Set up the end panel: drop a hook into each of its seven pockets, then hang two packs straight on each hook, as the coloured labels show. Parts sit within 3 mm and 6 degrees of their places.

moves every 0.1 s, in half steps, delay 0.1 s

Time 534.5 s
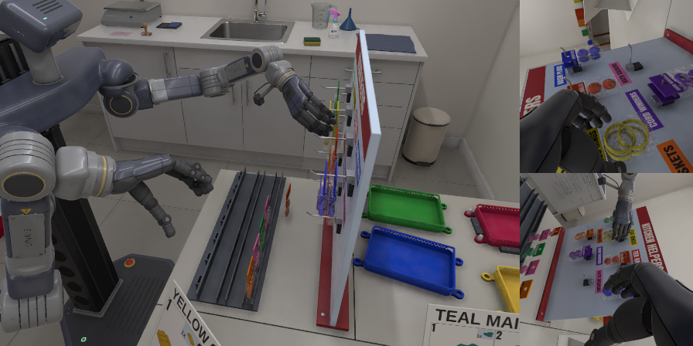C537 R467601359559580488548477585072t515504627i521590625m504592625r487593622l472594607e400635339 L542609445585550483520500598056t515490625i521419626m504419625r488425622l473421609e463617532

Rt500502498m500496500r500495500l500495501 Lt500502500i500495500m500496500r500489500l500494500
Rt500499500m500498500 Lm500497500
Rt500506501i500495500m500496500 Lm500498500
Rt500502500i500499500m499500500l500501500 Ll500499500
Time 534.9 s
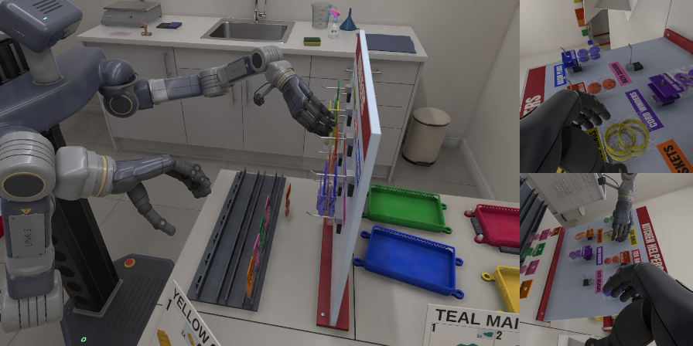C537 R467601359559580488548477585067t515505625i521586625m504586625r487587622l473588609e400635339 L542609445585550483520500598063t515493625i521414626m504415625r488414622l473414609e463617532

Rt500507500i500498500m500499500 Ll500498500
Rt500500499i500502500m500501500
Ll500498500
Rt500498500 L488500503
L472500507
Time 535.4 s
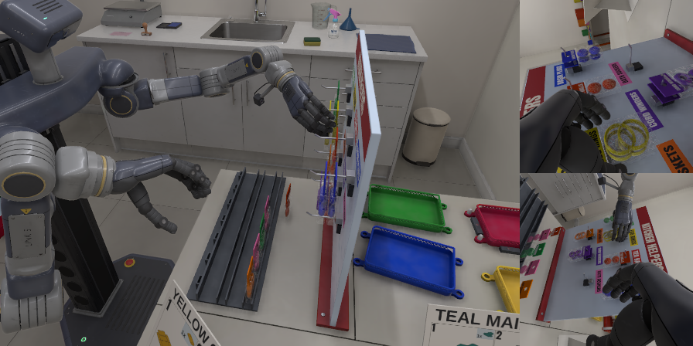C537 R467601359559580488548477585062t515509624i521585625m504586625r487586622l472589609e400635339 L542609445585550483520500598063t515493625i521414626m504414625r488414622l473412609e463617532

R500506509499500498500e493506499 L457498512
R504518522496500497500e483516497 L443498516
R508534539495498494500e486528503 L440496536498498505500
R515548553492496493500e496546511 L446492566495494512500
